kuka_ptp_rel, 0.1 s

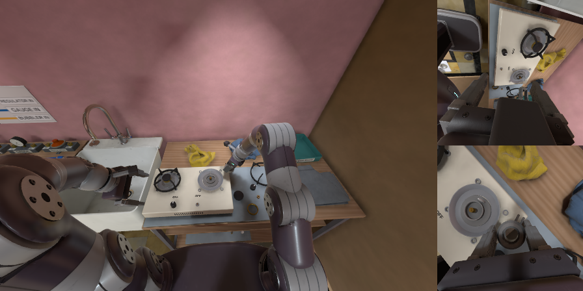R joints -3 47 0 98 45 28 86, 551 -89 151, 22 34 -91, 85 -53 1, 57. L joints 38 0 -6 138 34 51 29, 319 267 331, 30 -32 -90, 95 3 30, 94. Torso joints 743. Base. Camera 25 -4 823, 72 -4 -69, -5 -100 0

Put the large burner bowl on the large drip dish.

R: PTP_REL {A1 -3.99, A2 -1.46, A3 0.18, A4 2.11, A5 1.29, A6 -3.49, A7 6.02}
R: GRIP(53.3)
